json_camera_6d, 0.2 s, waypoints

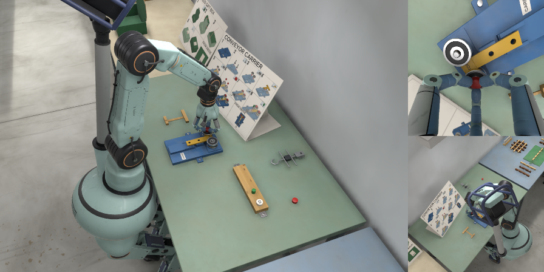R 14 -25 1492, 0 70 72, -76 -47 45, 15, tips 0 -16 131, 13 7 132, -13 8 132. Base. Camera 1105, 0 -70 -72
{"arm": {"position": [0.014, -0.025, 1.492], "rotation": [-0.653, 0.540, -0.531, -0.758, -0.470, 0.453], "gripper": 0.015, "thumb": [0.000, -0.016, 0.131], "index": [0.013, 0.007, 0.132], "middle": [-0.013, 0.008, 0.132]}, "base": [0.000, 0.000, 0.000]}

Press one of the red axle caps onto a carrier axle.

{"arm": {"position": [0.014, -0.025, 1.493], "rotation": [-0.652, 0.540, -0.531, -0.758, -0.470, 0.453], "gripper": 0.000, "thumb": [0.000, -0.011, 0.127], "index": [0.005, 0.003, 0.127], "middle": [-0.005, 0.003, 0.126]}, "base": [0.000, 0.000, 0.000]}
